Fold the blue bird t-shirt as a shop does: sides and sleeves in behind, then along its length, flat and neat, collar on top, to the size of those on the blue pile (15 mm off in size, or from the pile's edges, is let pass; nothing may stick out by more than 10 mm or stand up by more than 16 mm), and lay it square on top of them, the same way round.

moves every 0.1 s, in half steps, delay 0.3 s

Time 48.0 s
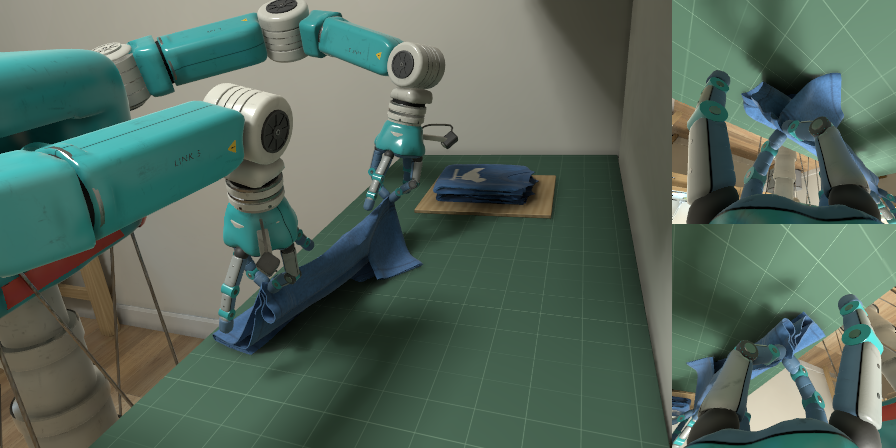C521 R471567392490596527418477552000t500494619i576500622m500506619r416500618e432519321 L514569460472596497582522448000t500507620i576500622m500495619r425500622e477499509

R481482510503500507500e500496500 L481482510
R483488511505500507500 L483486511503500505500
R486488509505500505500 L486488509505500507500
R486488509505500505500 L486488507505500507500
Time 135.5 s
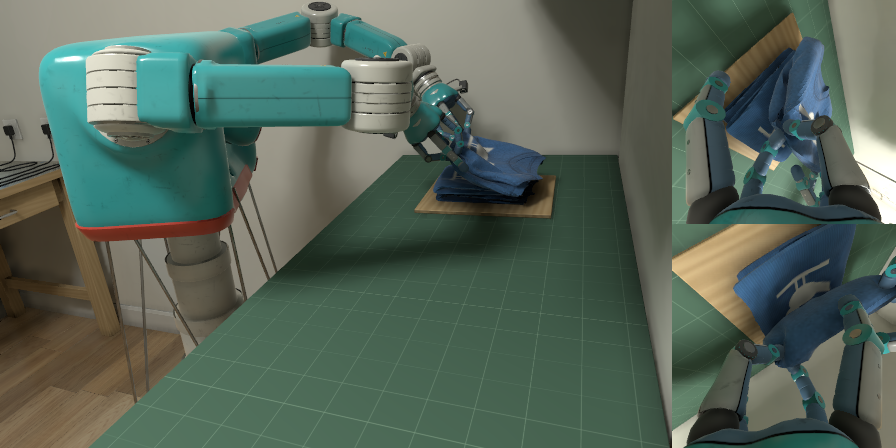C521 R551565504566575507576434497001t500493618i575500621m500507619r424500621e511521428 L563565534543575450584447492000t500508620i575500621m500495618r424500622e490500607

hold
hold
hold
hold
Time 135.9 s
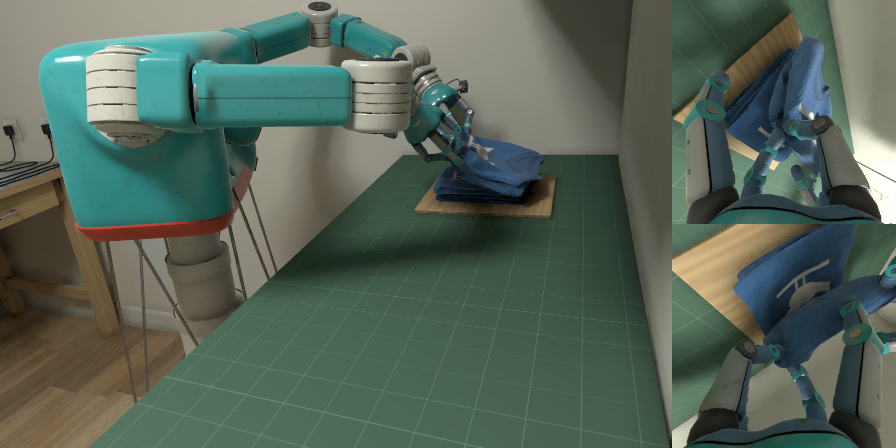C521 R551565504566575507576434497001t500493618i575500621m500507619r424500621e511521428 L563565534543575450584447492000t500508620i575500621m500495618r424500622e490500607

hold
hold
hold
hold
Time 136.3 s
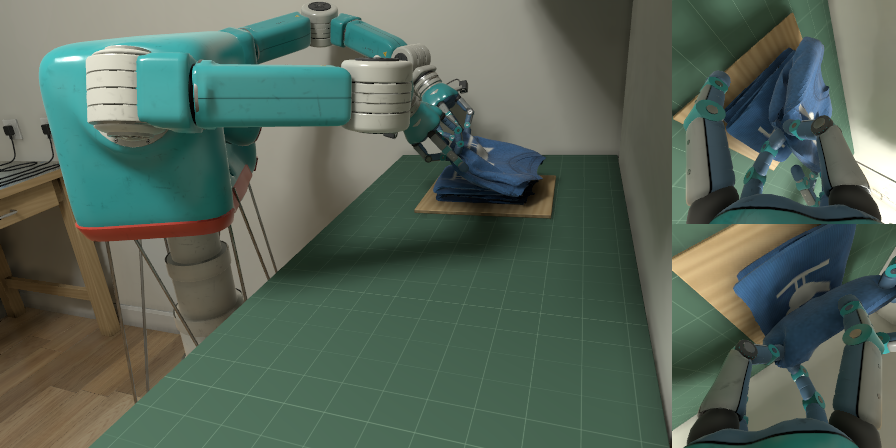C521 R551565504566575507576434497001t500493618i575500621m500507619r424500621e511521428 L563565534543575450584447492000t500508620i575500621m500495618r424500622e490500607

hold
hold
hold
hold
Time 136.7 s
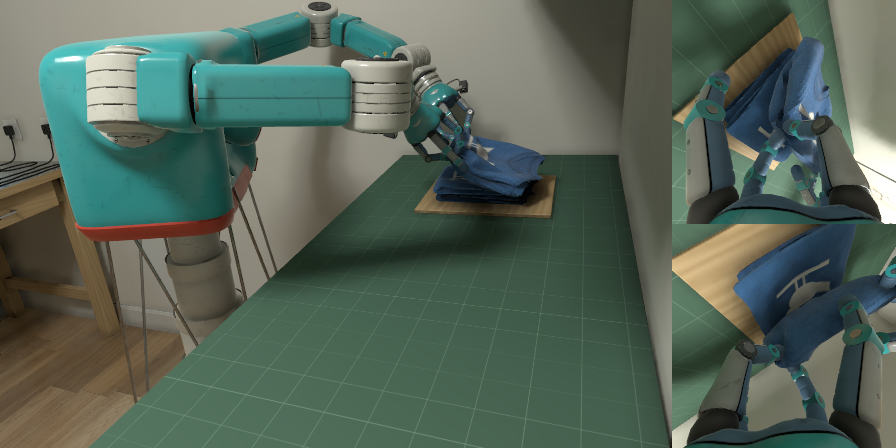C521 R551565504566575507576434497001t500493618i575500621m500507619r424500621e511521427 L563565534543575450584447492000t500508620i575500621m500495618r424500622e490500607

hold
R495500503 L494500501500498502500
R493504505502502502500 L491502502
R488506506 L488504506
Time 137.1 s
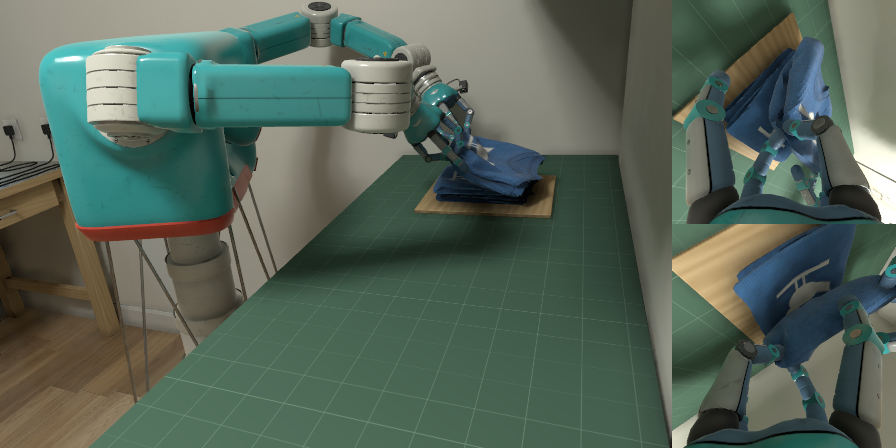C521 R551565504566575507576434497001t500493618i575500621m500507619r424500621e511521428 L563565534543575450584447492000t500508620i575500621m500495618r424500622e490500607

R486506507 L486506507
R486508509 L486508507500500502500
R486510507500498502500 L486508507
R486510507 L486510507500500502500
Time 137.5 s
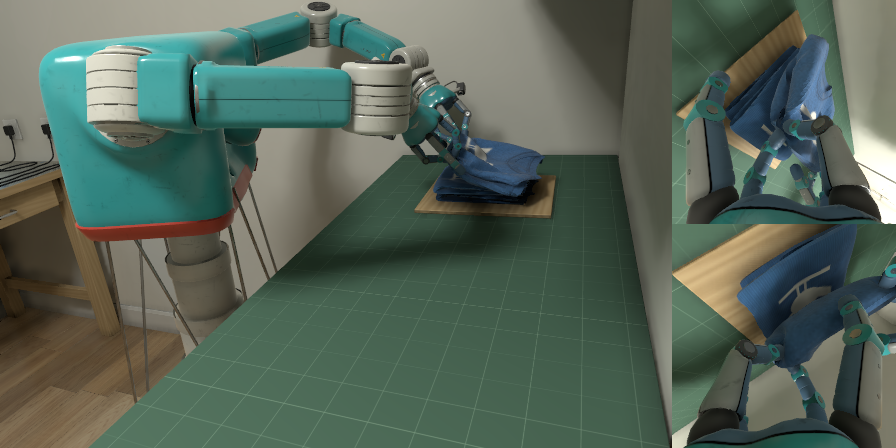C521 R550567505565576507576435496001t500493618i575500621m500507619r424500621e511522428 L562566535542576450585448493000t500508620i575500621m500495618r424500622e489500608

R486510507502500502500 L486510507502498502500
R486508507 L486510507
R487508505e499500504 L486508507
R488508506502500502500 L486510507500500502500
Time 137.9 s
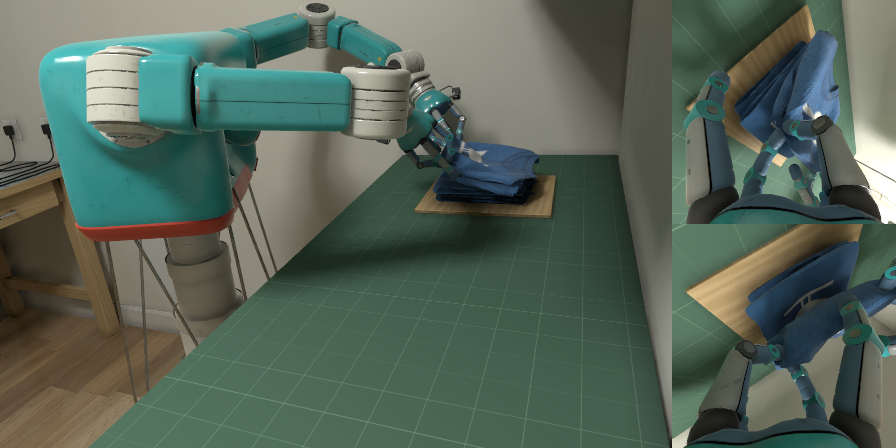C521 R547569506564577508577436497001t500493618i575500621m500507619r424500621e510524430 L559569537541576450586449493000t500508620i575500621m500495618r424500622e488500610

R488508506 L488508506502500502500e498494502
R489508504 L491506504502500502500
R491506504 L491504502
R493506503 L491508504
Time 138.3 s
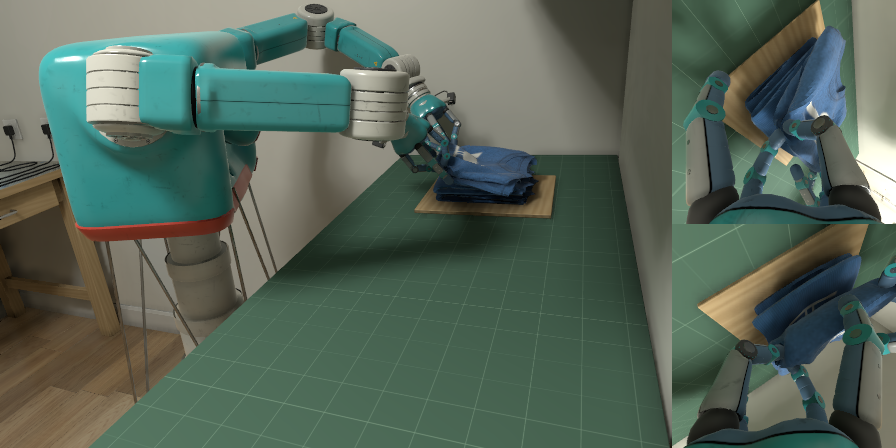C521 R545572508563578508578438496001t500493618i575500621m500507619r424500621e510525431 L556571538541577451586450494000t500508620i575500621m500495618r424500622e487501611

R493504503502500502500 L493504503
L496500499
hold
hold
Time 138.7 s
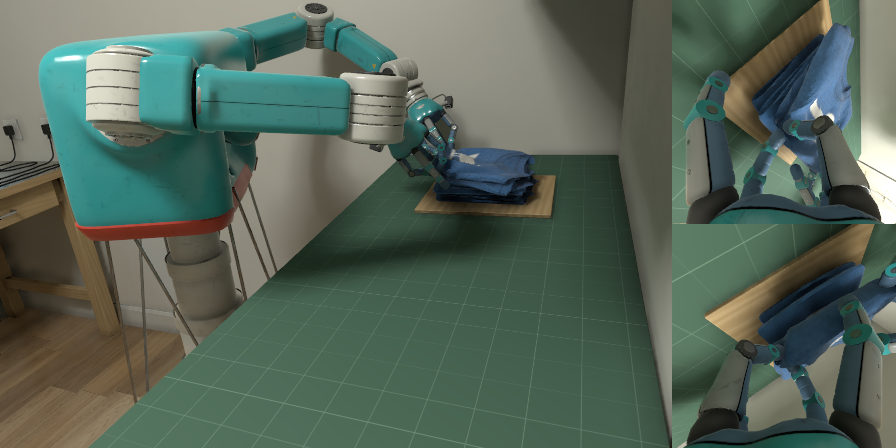C521 R544574508562578509578438496001t500493618i575500621m500507619r424500621e509526432 L555573539540578451587451493000t500508620i575500621m500495618r424500622e487500611

hold
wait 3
Rt500520484i502500500m500470472r498500500 Lt500479483i502500499m500528473r499500499
Rt500508494i508500496m500484488r490500495 Lt500490493i508500496m500515489r491500495
Rt500493503i515500492m500504501r488500493 Lt500506502i516500491m500494502r482500489
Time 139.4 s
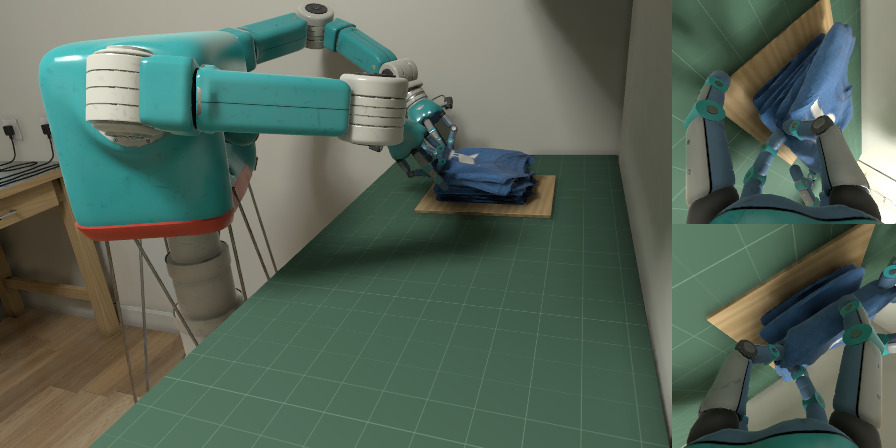C521 R543574509562578509579439495001t500493618i575500621m500507619r424500621e509526432 L555574539540578451587451493000t500508620i575500621m500495618r424500622e487500611

Rt500487505i515500490m500512504r486500491 Lt500511504m500486505r485500491
Rt500486505m500515505r488500491 Lt500512503i511500493m500483505r489500492
Ri506500495m500512504r490500493 Lt500509502i508500494m500487504r493500495
Rt500497500i503500497m500505501 Lt500503500i506500495m500495501
hold
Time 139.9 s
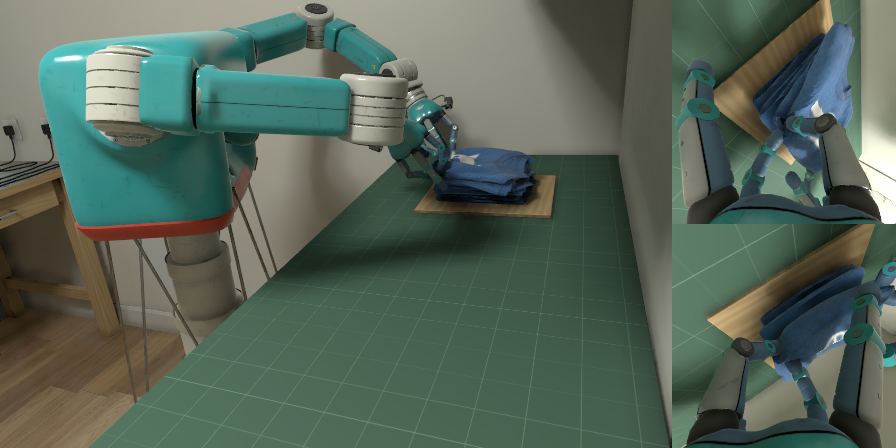C521 R543574508562578509579439495014t500485622i591500613m500513621r411500614e509526432 L555574539540578451587451493013t500515622i589500614m500488621r409500613e487500611

R498496500t500497500m500503500 L498496502t500503500m500497500
R496494499t500497500 L496494501
R494492499t500496500i504500497m500504500 L495492503t500504500m500496500
R490486498 L495490505
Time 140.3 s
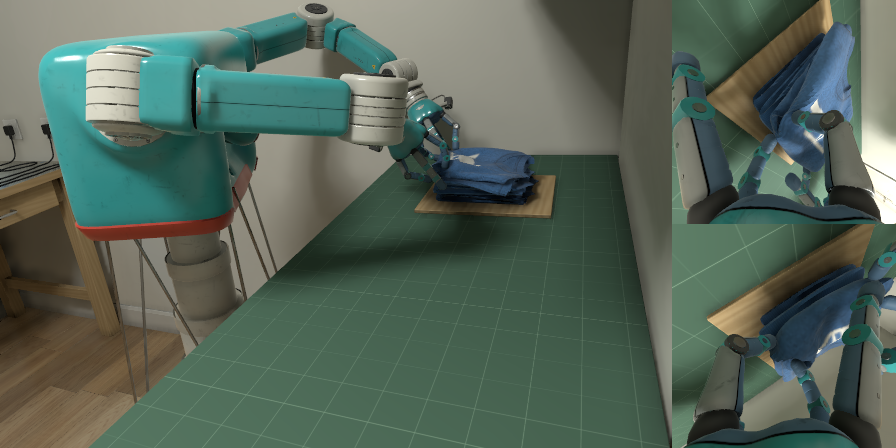C521 R543574508562578509579439495028t500479623i590500614m500520623r404500609e509526432 L555574539540578451587451493027t500520623i596500609m500480623r404500609e487500611

R486482497 L495488505
R484480496i503500497 L492486506
R482478496i503500497 L492486508
R480476496i503500497 L492484508
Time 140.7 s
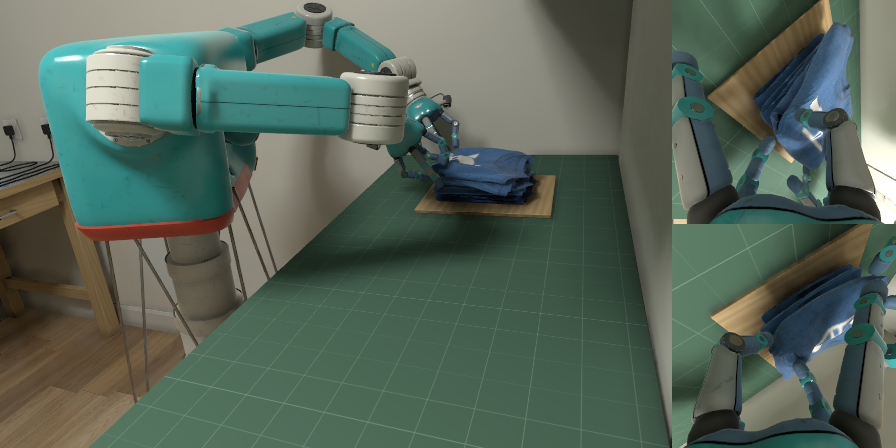C521 R542572508562578509579439495035t500475623i592500612m500524623r404500609e510526431 L554572540540578451587451493035t500524623i596500608m500476623r404500609e486500612

R479476493i502500498 L490482508
R478476489 L490482508
R478476487 L490482510
R478476487i502500498 L490480510
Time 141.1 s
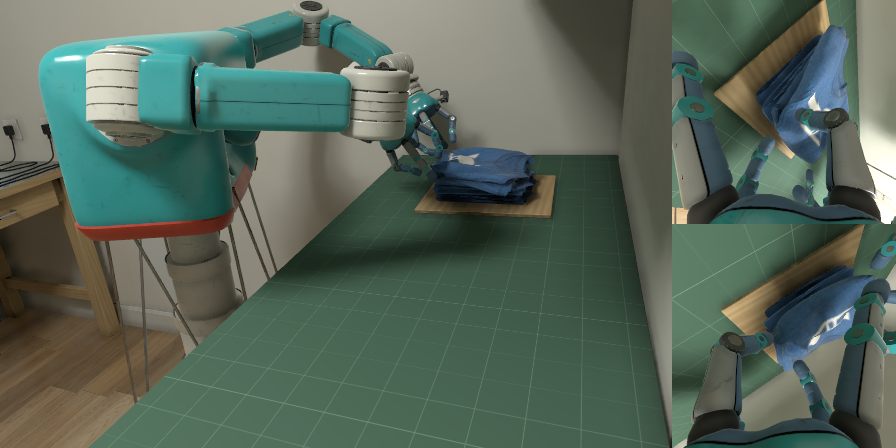C521 R538568507562578509579439495036t500475623i593500612m500524623r404500609e510524430 L553570541540578451587451493036t500525623i596500608m500476623r404500609e484498613

R477476484i502500498 L490480510
R475478482i502500498 L490480510
R478480481 L490478510500500502500
R478480479 L490478510
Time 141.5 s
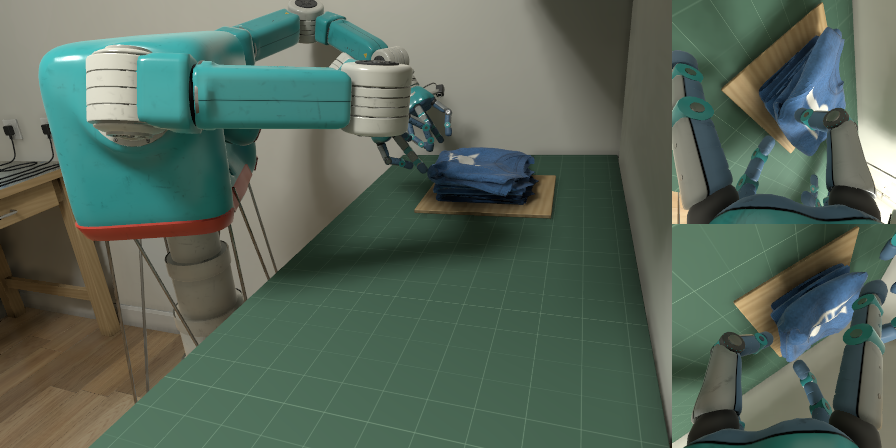C521 R533563504562578509579438496036t500475623i591500613m500524623r404500609e511522428 L551566544540578452587451493036t500525623i596500608m500476623r404500609e481496616

R477482476e504486482 L489480512
R477484476 L489480512
R479486475 L490480510
R481486473 L490480508
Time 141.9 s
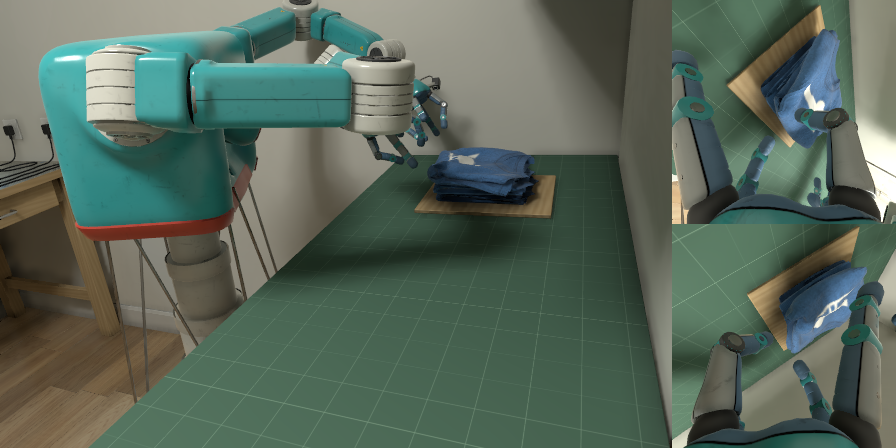C521 R529559500562578509579438496036t500475623i590500614m500524623r404500609e511521425 L549562546540578451587451493036t500525623i596500608m500476623r404500609e478495618

R481488473 L490482508
R481490473e501490480 L491482510
R481492475e502476480 L491482510
R485492476e502472480 L492484508
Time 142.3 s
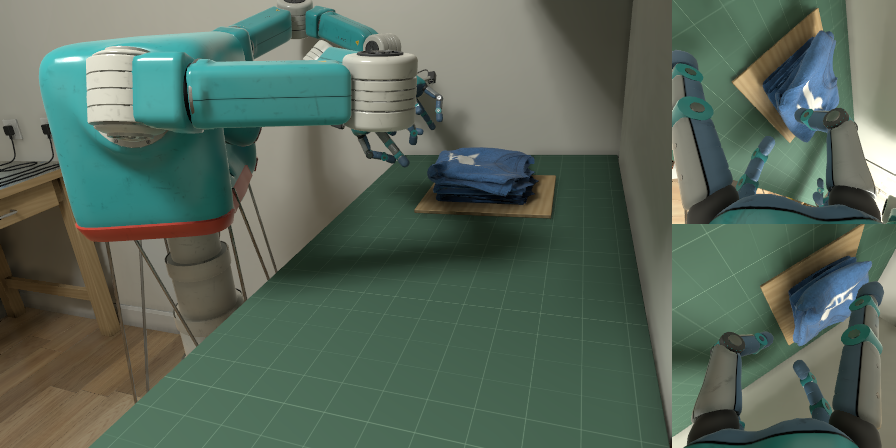C521 R524557494562578509579438496036t500475623i590500614m500525623r404500609e512519420 L547558548540578452587451493036t500525623i596500608m500476623r404500609e474493620

R487494477e500484482 L492486506
R488492479 L493486505
R491496486 L495490505
R495496495
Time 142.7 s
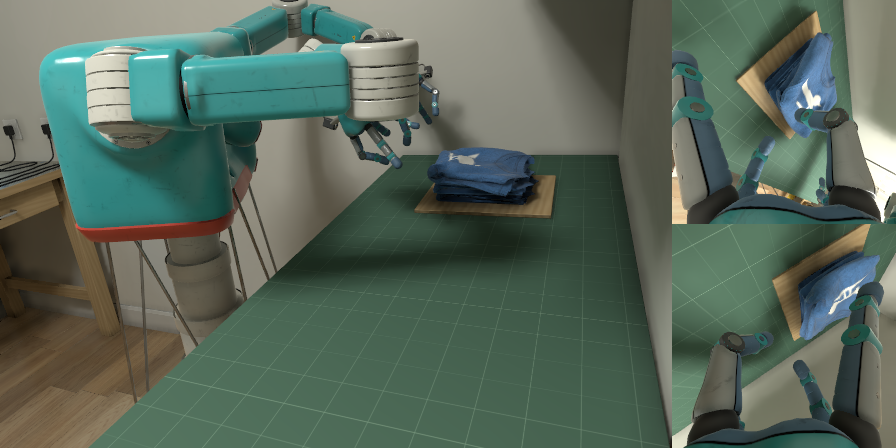C521 R521556488562578509579438496036t500475623i590500614m500525623r404500609e512515416 L545555550540578452587451493036t500525623i596500608m500476623r404500609e471492621

hold
R498498500 L498498500
hold
hold
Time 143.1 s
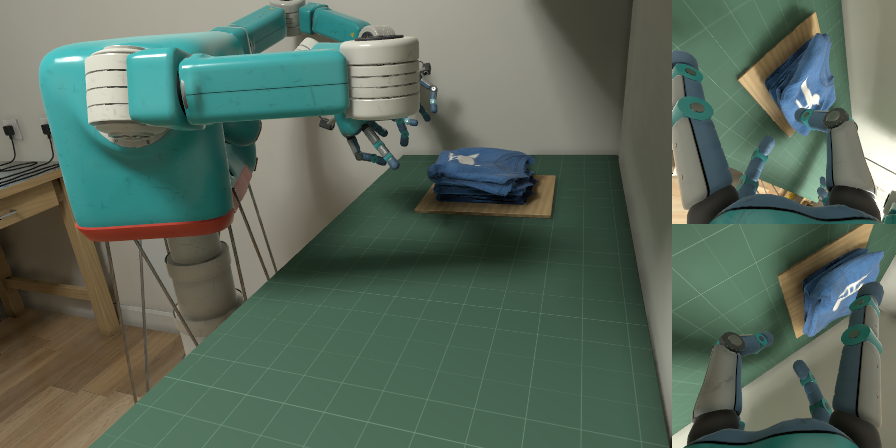C521 R520555486562578509579438496036t500475623i590500614m500525623r404500609e512514413 L545554551540578452587451493036t500525623i596500608m500476623r404500609e470492622

L503498497t500505500m500495500
L508496494t500513500m500487500
L512496492t500521500m500479500
L514496493t500525500m500474500
L514496491t500527500m500471500
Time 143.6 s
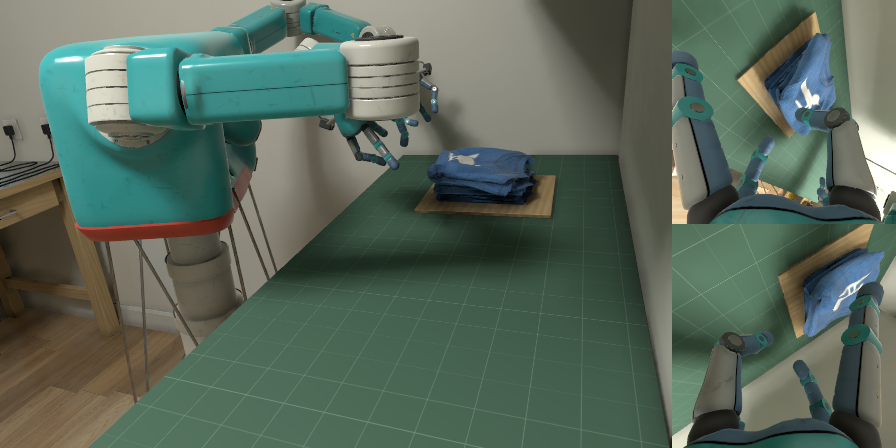C521 R520555486562578509579438496036t500475623i590500614m500525623r404500609e512514413 L545554551540578452587452493040t500527623i596500608m500474623r404500609e471492622

L514496491t500528500m500471500
L516496491t500517500m500478499
L517496489t500508500
L519496490502500498500t500504499
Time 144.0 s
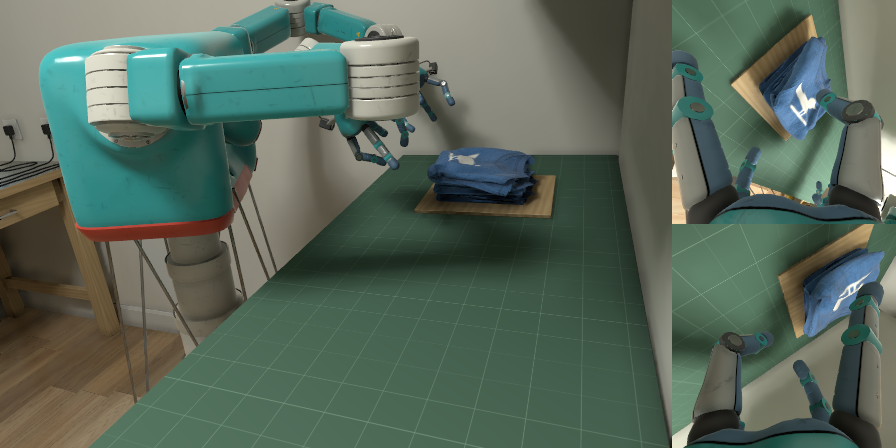C521 R520555486562578509579438496036t500475623i590500614m500525623r404500609e512514413 L548554549540578452587452493089t500552623i596500608m500449624r404500609e474492620

L519496488t500503500
L519496488e518496486
L521496488t500501500
L521496488
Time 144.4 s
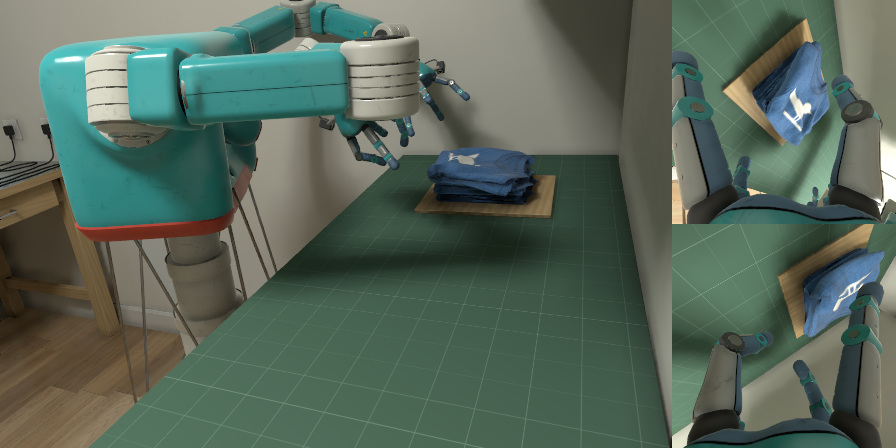C521 R520555486562578509579438496036t500475623i590500614m500525623r404500609e512514413 L553554547540578452587451493126t500571623i596500608m500428623r404500609e477493617

L519496488
L519494490
L519496488
L519496488
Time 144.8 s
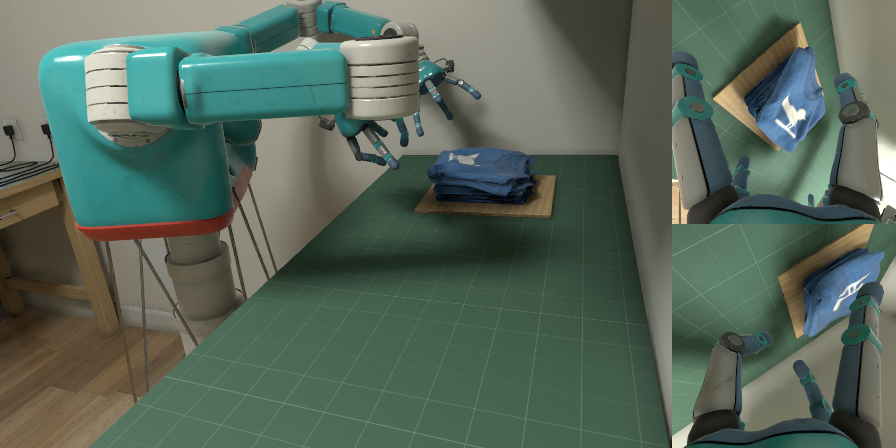C521 R520556486562578509579438496036t500475623i590500614m500525623r404500609e512514413 L558554544540578452587451493126t500573623i596500608m500428623r404500609e481493614

L519496490
L517494489
L514496491502498498500
L514496491
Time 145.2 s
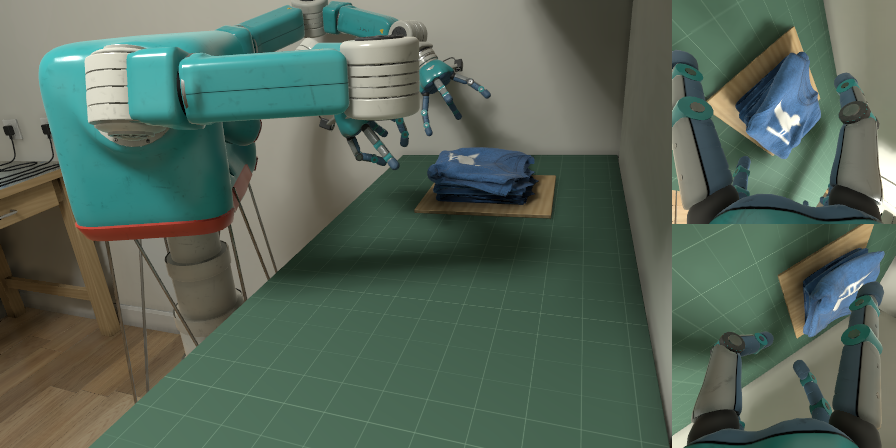C521 R520556486562578509579438496036t500475623i590500614m500525623r404500609e512514413 L562553541540578452587451493126t500573623i596500608m500428623r404500609e485494611

L514496491
L512496494
L509496496
hold
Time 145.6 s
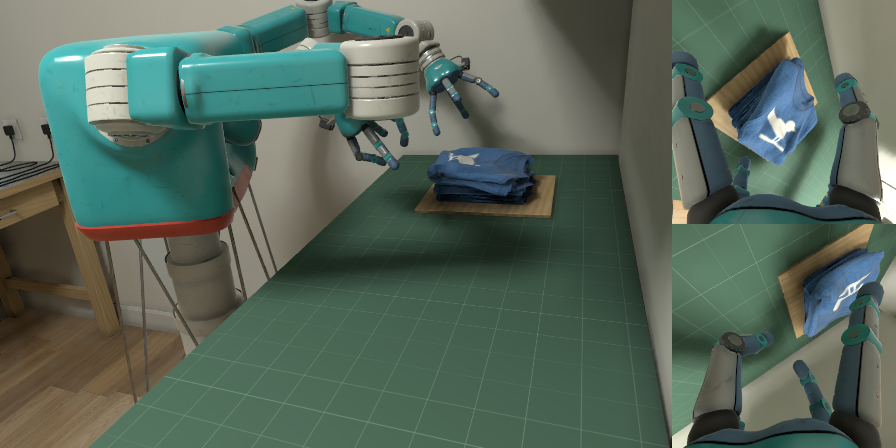C521 R520555486562578509579438496036t500475623i590500614m500525623r404500609e512514413 L566553539541579453587451493126t500573623i596500608m500428623r404500609e488494608

hold
hold
L498494498502502498500
L499490494507502497500
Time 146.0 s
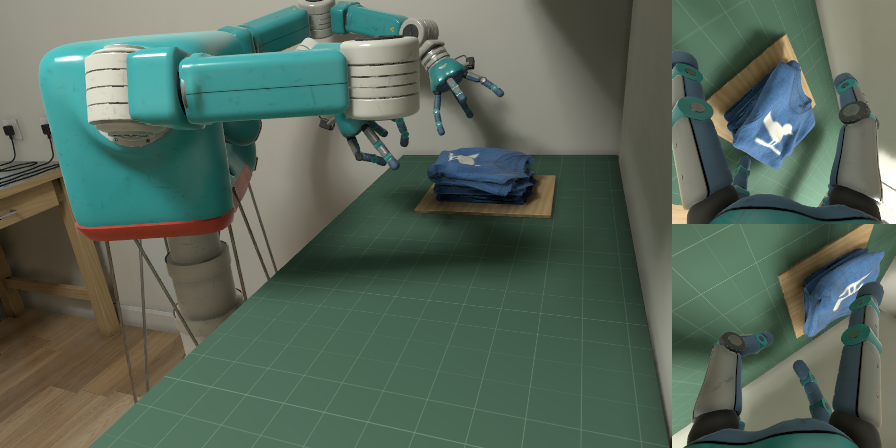C521 R520556486562578509579438496036t500475623i590500614m500525623r404500609e512514413 L568553538541579453587451493126t500573623i596500608m500428623r404500609e490495606

L500486492509502496500
L500484492512502494500
L500484490512504492500
L499484487512504492500
L499482487514504493500
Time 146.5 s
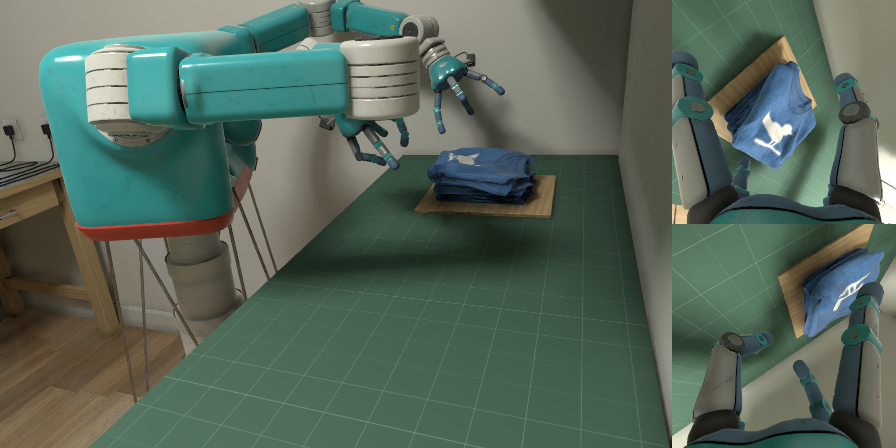C521 R520556486562578509579438496036t500475623i590500614m500525623r404500609e512514413 L568552537541580456586450490126t500573623i596500608m500428623r404500609e490493605

L499482487514504493500
L499482487513504495500
L501480488516504493500
L501480488516504491500
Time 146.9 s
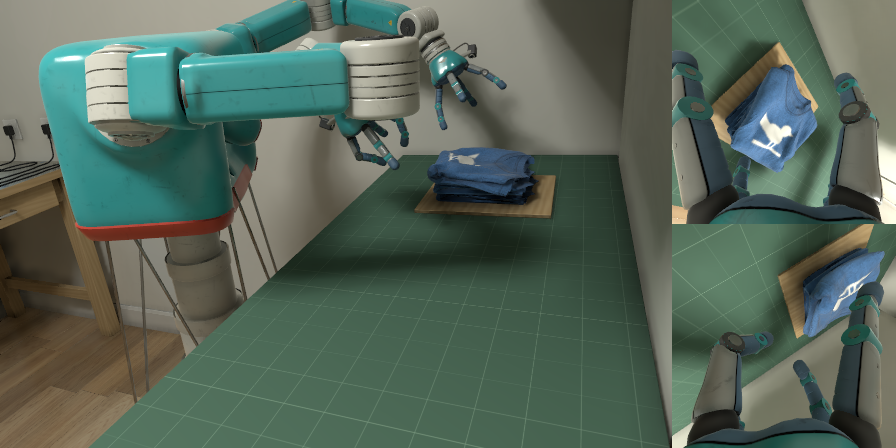C521 R520556486562578509579438496036t500475623i590500614m500525623r404500609e512514413 L569549535545581463583446482126t500573623i596500608m500428623r404500609e491489602

L499480487516504493500e503472478
L499482487514504493500e505478479
L501482488514504493500e504482480
L498482489514504493500e504484480
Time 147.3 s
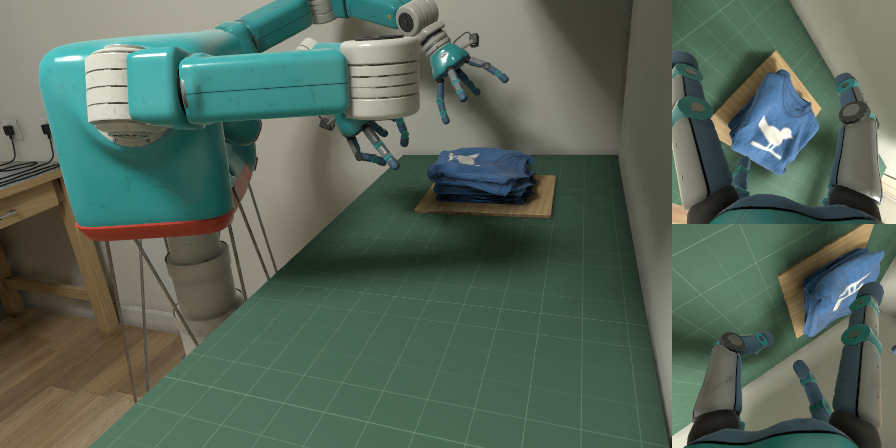C521 R520556486562578509579438496036t500475623i590500614m500525623r404500609e512514413 L569545533548583471579445473126t500573623i596500608m500428623r404500609e493485598

L500482490514504493500
L498486489512502494500
L500484490510502494500
L500486492509504496500
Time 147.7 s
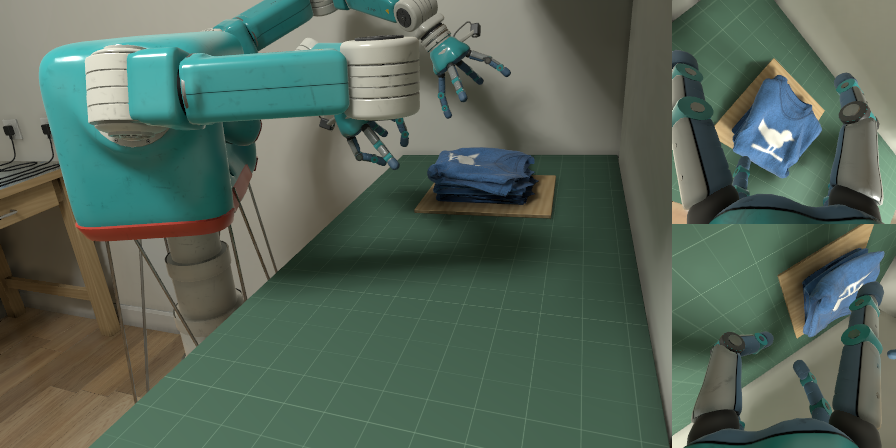C521 R520556486562578509579438496036t500475623i590500614m500525623r404500609e512514413 L569542530552583478575444465126t500573623i596500608m500428623r404500609e493480594

L499488494509502496500
hold
hold
hold
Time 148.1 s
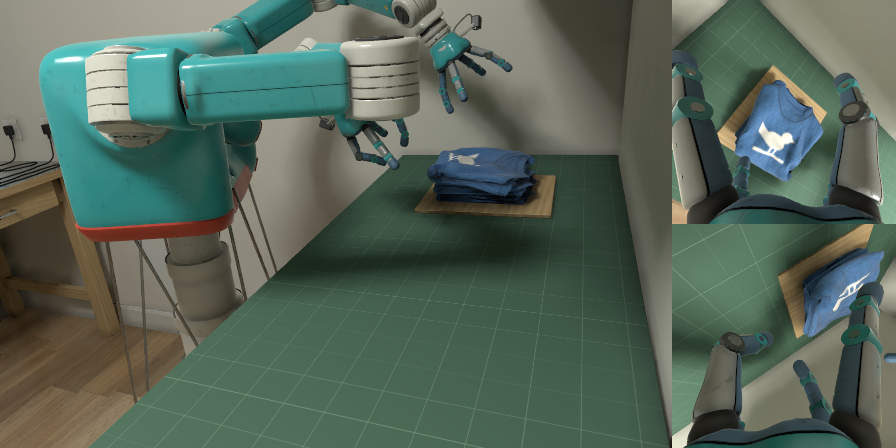C521 R520555486562578509579438496036t500475623i590500614m500525623r404500609e512514413 L570540528554582483572444458126t500573623i596500608m500428623r404500609e494478590

hold
hold
R504496499498494500500t500492500m500509500 L498498500498496502500t500491500m500509500
R511494498496490501500t500488500m500512500 L500500500497492503500t500488500m500512500
R515492497495488503500 L502502500497490505500t500488500m500512500
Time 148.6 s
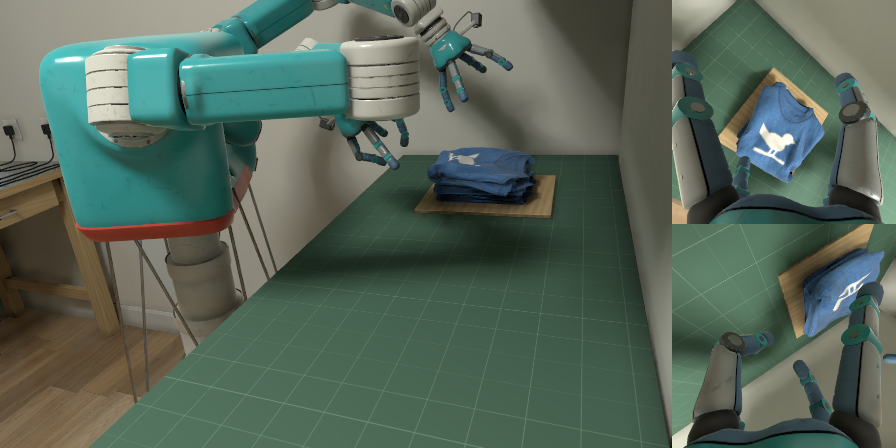C521 R520555486562578509579438496036t500475623i590500614m500525623r404500609e512514413 L570539528555582485571444457126t500573623i596500608m500428623r404500609e494477589

R515492497493488503500 L504502501494490507500t500491500m500511500
R516494500493486503500 L502502500494488507500t500493500m500511500
R516494500493486503500 L502504500495488505500t500495500m500511500
R519494496491484502500 L504504501494486507500t500495500m500511500
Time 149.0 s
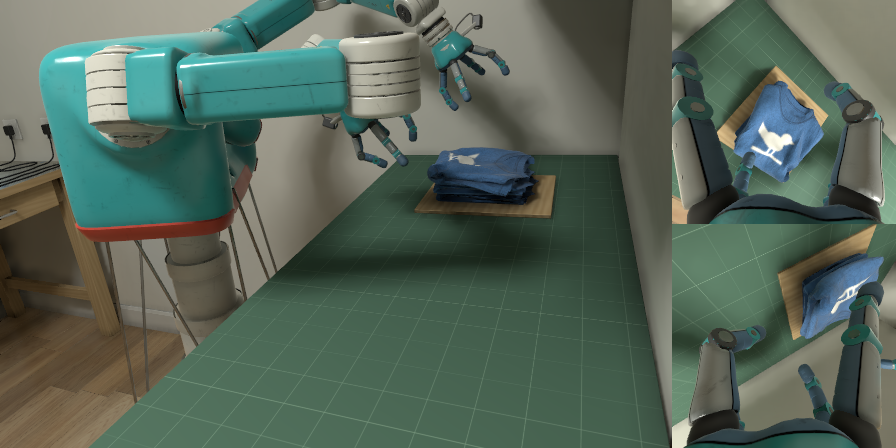C521 R522555485560579511580440503057t500464623i590500614m500535623r404500609e512513411 L570540528553584487575446463107t500560623i596500608m500440623r404500609e495478589

R521494499491484504500 L504504501494484507500t500494500m500511500
R521494499491482504500 L504504501492484506500t500493500m500512500
R521492499491482504500 L504504501492484506500t500492500m500506500
R523492499491482504500 L506504501494484509500t500492500m500505500
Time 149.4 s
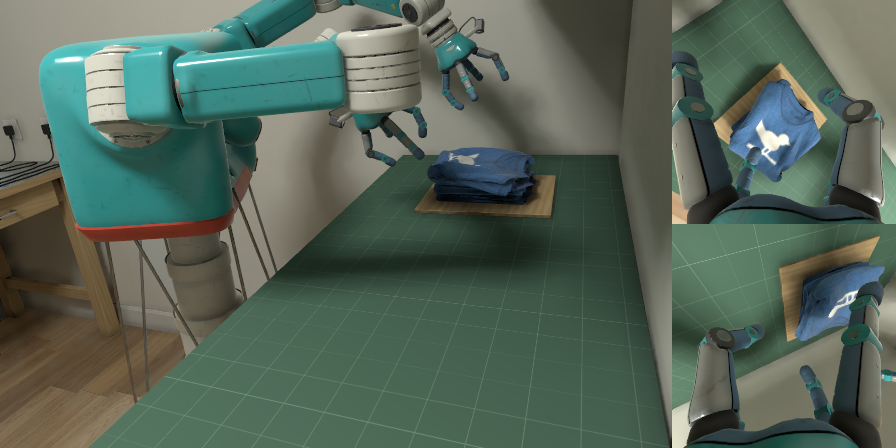C521 R526554485557581512580441514060t500463623i590500614m500536623r404500609e512511408 L571541528550585488581448472090t500554623i596500608m500451623r404500609e496479587

R525494499491480504500 L506506501494482509500t500492500m500504500
R525494499491480504500 L506506501492482508500m500503500
R524494501489480504500 L504506501492482508500t500492499i498500501m500515497r501500501
R524494503489478504500 L506504501492482508500t500497500i500500501m500501500r500500499
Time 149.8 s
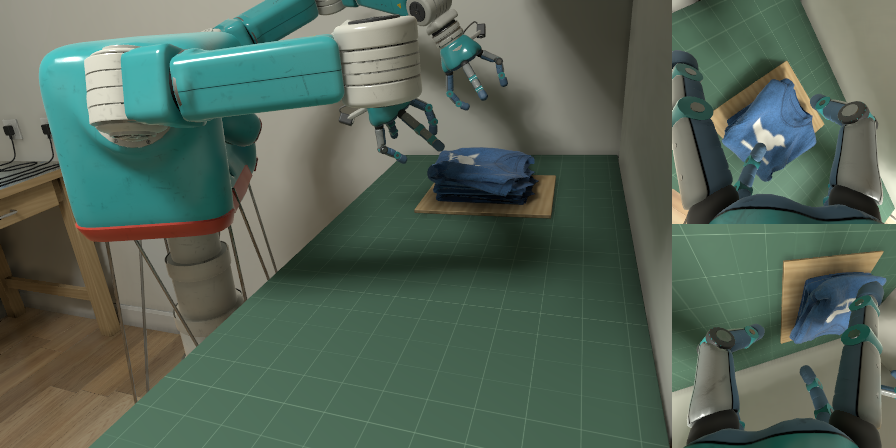C521 R532553485552584514578447531060t500463623i590500614m500536623r404500609e511509406 L573543528546588490587453486070t500544624i596500608m500461623r404500609e498480585

R526496502489478504500 L506506501492482508500t500491498i499500501m500511497r501500500
R526496502489478504500 L506506501491480510500t500499500i501500499m500494501r500500499
R526496504489478504500 L506506501491480510500
R526496504489478504500 L506506501492480508500t500503501r498500498
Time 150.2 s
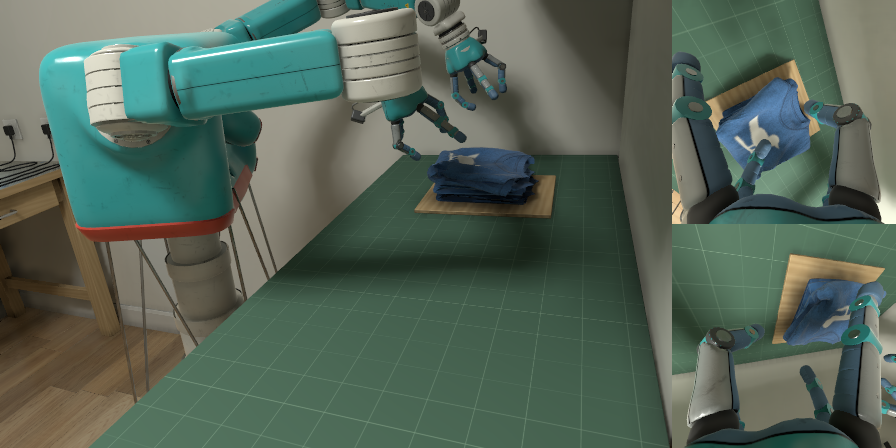C521 R537553485546587515574452548060t500463623i590500614m500536623r404500609e511507405 L574545529541591490591459502055t500537623i595500609m500468623r404500609e500482583

R526496504488478506500 L505506503492480508500r498500498
R526496504488478506500 L506506501491480510500
R525498506489476504500 L506506501490480510500r498500498
R525500506489476504500 L506506501492480508500r498500498
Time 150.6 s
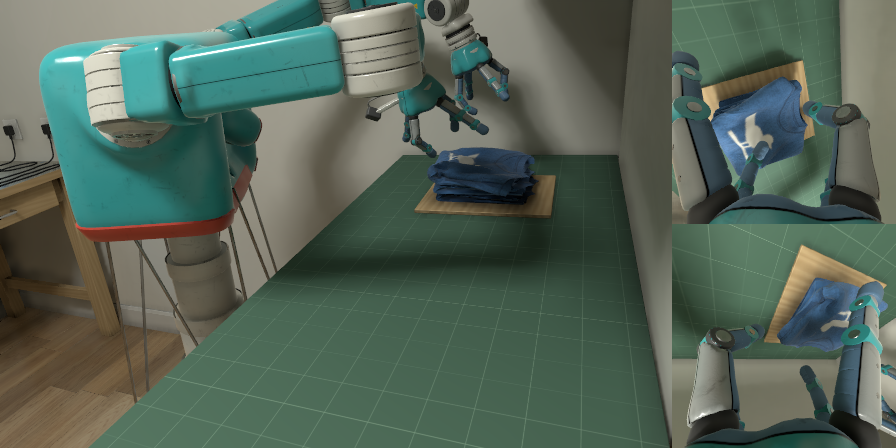C521 R543552486542590515567458562060t500463623i590500614m500536623r404500609e511506406 L576547529536593490592466516058t500536623i596500609m500465623r407500612e501485580

R523498505491480504500 L506506501492482508500r498500498
R514496503493488503500 L502502500495490505500
hold
Lr496500497
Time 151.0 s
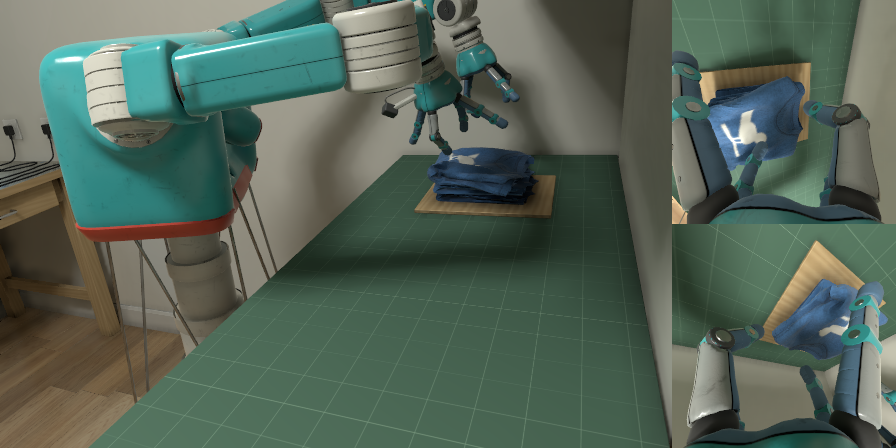C521 R549553487535592514556467576060t500463623i590500614m500536623r404500609e512505410 L577549529530595489591474533059t500536623i596500608m500463623r409500613e503488578

hold
R500498500500498500500 L500498502500498500500
R510500502496492501500 L503502503497490503500r497500497
R519502506491484504500 L505506503494484509500r497500497
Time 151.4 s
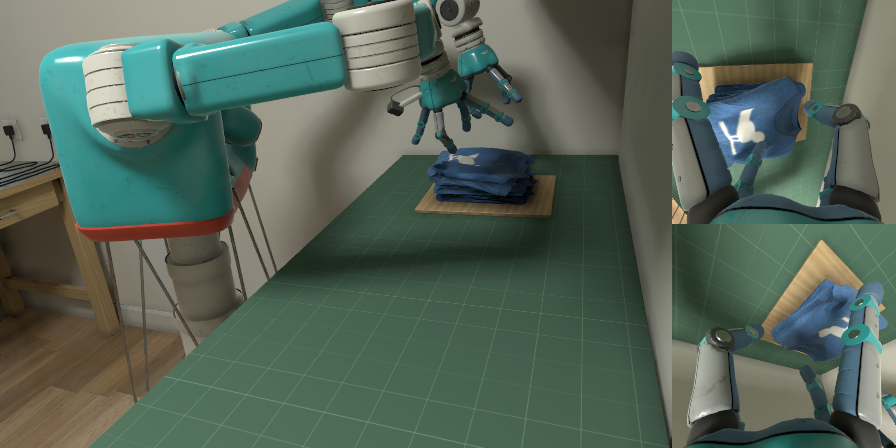C521 R551552488533593513552470580060t500463623i590500614m500536623r404500609e512505411 L578550529529595488590477537060t500536623i596500608m500463623r409500613e504489577

R525502508491480504500 L508506502491480510500r497500497
R525500508491478504500 L508504502492480508500r498500498
R523500507489478504500 L504504501492482508500
R521500509489480504500 L503506503492482508500
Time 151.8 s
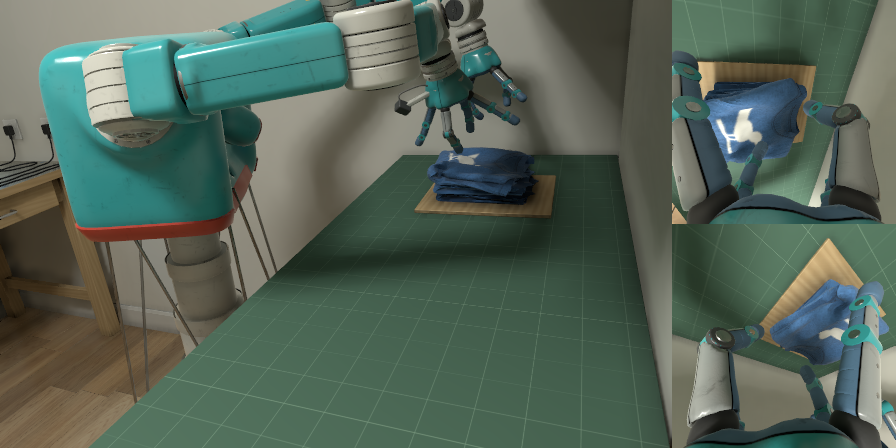C521 R553553488531594512547473584060t500463623i590500614m500536623r404500609e512505414 L579551530526596488588481544060t500536623i596500608m500463623r407500611e504490576

R521500509491482504500 L505506503492482508500r498500498
R521500509491482504500 L506504501494484507500r498500498
R519502508491482502500 L504504501494486507500r498500498
R516502510491484502500 L503504503492486506500
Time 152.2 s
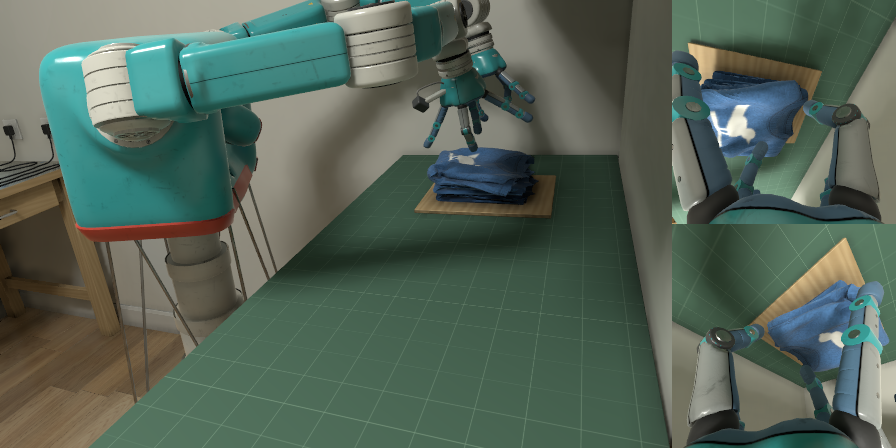C521 R559554491525596509532482593060t500463623i590500614m500536623r404500609e512505420 L580553531521597485581492559060t500536623i596500608m500463623r408500612e506493574

R516502510491484504500 L504504501492486506500
R517500508491484504500 L502504498494486507500
R515500507493486503500 L502502500497488505500
R513500507494488501500 L502502500495488505500
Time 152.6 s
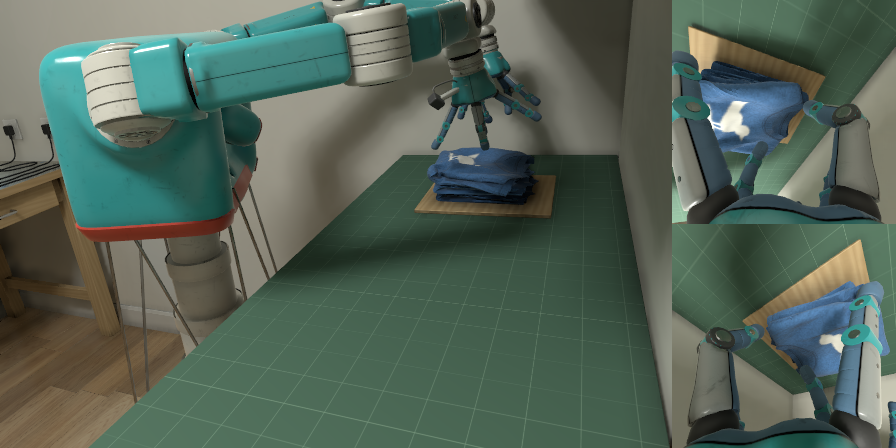C521 R563555493521597506520489597060t500463623i590500614m500536623r404500609e512506428 L582555531517597482574500567060t500536623i596500608m500463623r410500614e507496571

R511500507494490501500 L502502502495490505500
R509500506496490501500 L502502502497492503500
R503500503498494502500 L500500500498494502500
hold
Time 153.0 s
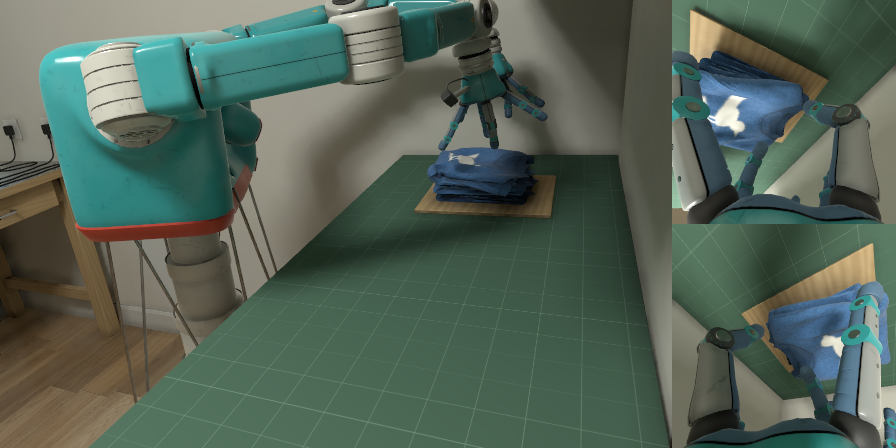C521 R567555494519598503510495599060t500463623i590500614m500536623r404500609e510506437 L583556531514597480567506574060t500536623i596500608m500463623r410500614e508498569

R498496500 L498496500500500500500
hold
hold
R500500500t500504500i506500495m500496500 L499500504498500500500t500495500m500504500r494500495
R500504500t500505500m500495500 L499504506496500499500m500505500
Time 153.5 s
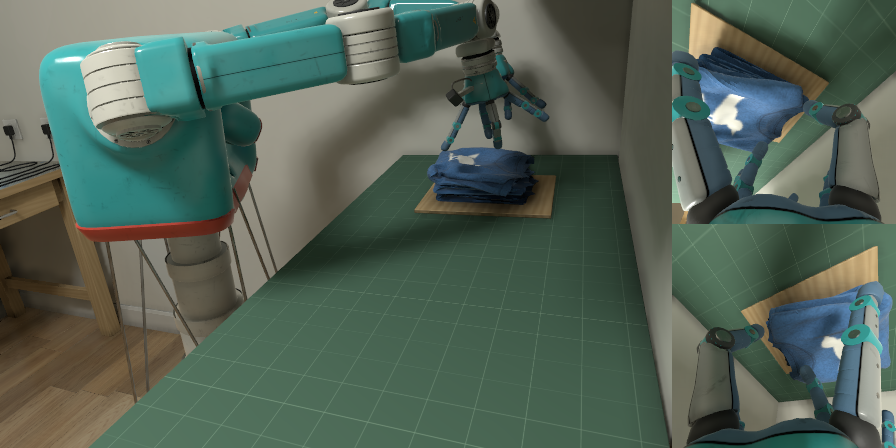C521 R568556495518598502506497600060t500463623i590500614m500536623r404500609e509506441 L583557531513597479564508576060t500536623i596500608m500463623r410500614e508499568

R498508500i506500495m500495500 L498508508494502501500t500495500m500505500
R498508500500502500500t500504499i503500497m500494499 L498510510492502500500t500495500m500505500
R500508500t500514496i499500500m500480493r503500502 L498512510492500498500t500498500m500503500
R500510500500502500500t500505499i501500499m500493498r501500500 L498512510492500498500t500490497i500500501m500514496r501500500
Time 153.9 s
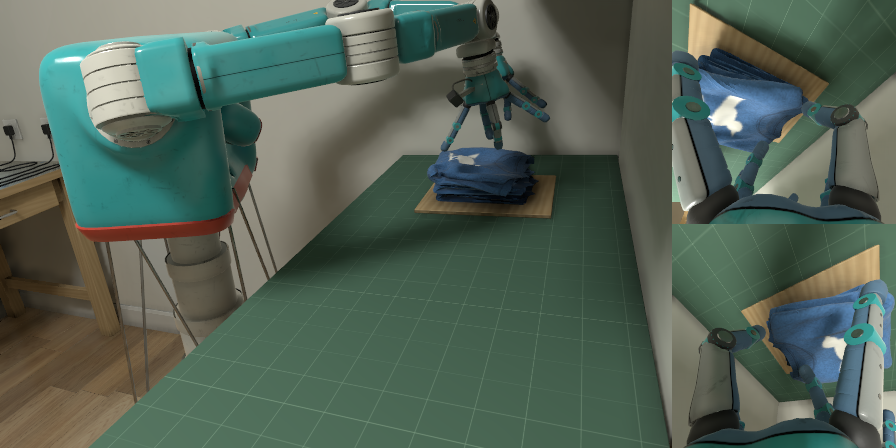C521 R568557495518598502506497600055t500466623i593500612m500534623r404500609e509507441 L583558532513597478564509576054t500533623i596500608m500466623r407500611e508500569

R498512500500502500500t500498501m500503501r499500499 L498512508490502500500t500498500m500503500r499500499
R500514498500502500500 L500514508490502500500t500491497i499500501m500512496r501500500
R500514500500502500500 L501516506490500500500t500503501i499500500m500496501r497500497
R500512500m500504501 L499516506488500499500i500500499m500496501
